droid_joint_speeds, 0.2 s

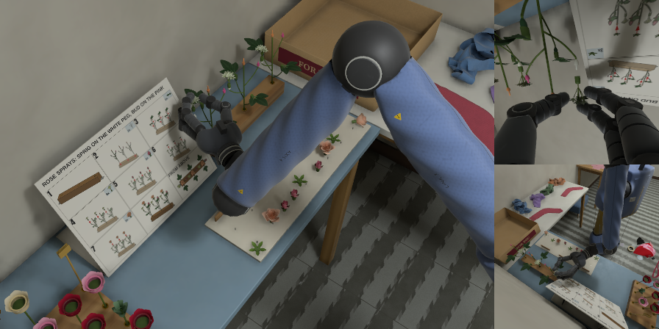R joints -30 142 -27 111 -76 -52 150, 519 -999 230, 14 -99 2, 98 14 12, 18, tips 0 -24 176, 15 22 178, -15 11 178. Torso joints 473. Base. Camera 730 -60 1183, -22 -58 -78, -94 35 0

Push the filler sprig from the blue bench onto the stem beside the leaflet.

[-0.06, -0.02, 0.03, 0.00, -0.05, -0.01, 0.07, 0.98, 0.000, 0.000, 0.000, 0.000, 0.000, 0.000, 0.000, 0.000, 0.000, 0.000, 0.000, 0.000, 0.00]
